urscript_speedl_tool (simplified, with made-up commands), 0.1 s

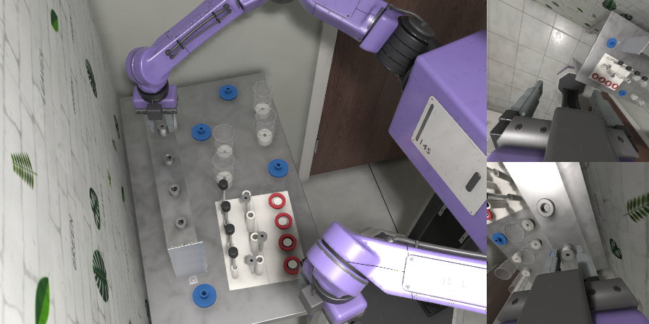R -200 1060 776, 0 100 0, -100 0 -1, 33. L 124 836 256, 0 100 0, -44 0 90, 94. Base. Camera 2020, 0 85 53, 100 0 0

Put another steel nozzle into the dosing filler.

right: speedl(in_tool([0.000, 0.000, -0.186, 0.00, 0.00, 0.00]), a=5)
right: rq_move(164)
left: speedl(in_tool([0.000, 0.000, 0.000, 0.00, 0.00, 0.00]), a=5)
left: rq_move(0)
set_base([0.000, 0.000, 0.00])
